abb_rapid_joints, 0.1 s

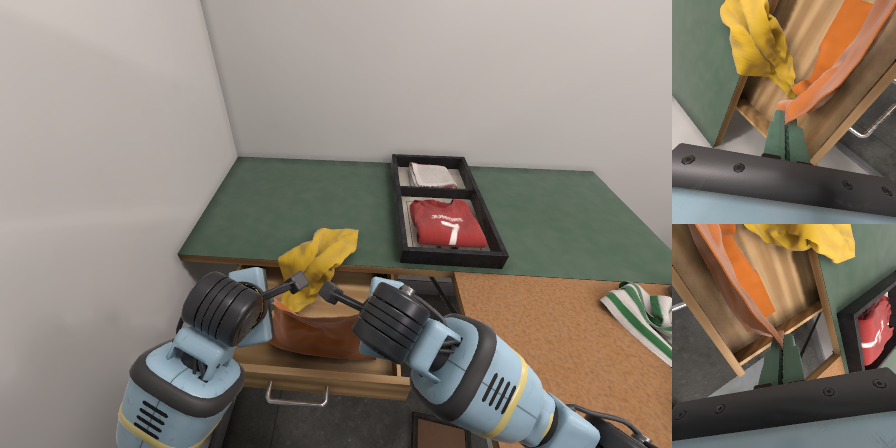R joints 51 14 -58 114 8 -103 -21, 455 -39 913, 56 0 -83, 82 -14 56, 2. L joints 26 7 -22 125 -4 -101 -52, 456 162 915, 57 1 -82, -79 -26 -55, 2. Torso joints 483. Base. Head 5 42. Camera 141 7 1412, 74 6 -67, 9 -100 0
T_ROB_R: MoveAbsJ [51.0,13.5,-58.5,114.4,8.3,-103.1,-21.1], vmax, fine, tool0;
T_ROB_R: g_MoveTo 2.0;
T_ROB_L: MoveAbsJ [26.0,6.7,-22.4,125.4,-3.8,-100.6,-52.2], vmax, fine, tool0;
T_ROB_L: g_MoveTo 1.9;
Set_torso [483.2];
Set_base [0.0,0.0,0.0];
Set_head [5.0,42.0];

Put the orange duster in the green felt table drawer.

T_ROB_R: MoveAbsJ [49.8,14.0,-59.2,115.6,7.4,-103.2,-20.4], vmax, fine, tool0;
T_ROB_R: g_MoveTo 0.0;
T_ROB_L: MoveAbsJ [24.3,7.3,-22.8,126.5,-4.3,-100.0,-51.8], vmax, fine, tool0;
T_ROB_L: g_MoveTo 0.2;
Set_base [-0.1,0.0,0.0];
Set_head [4.9,41.9];
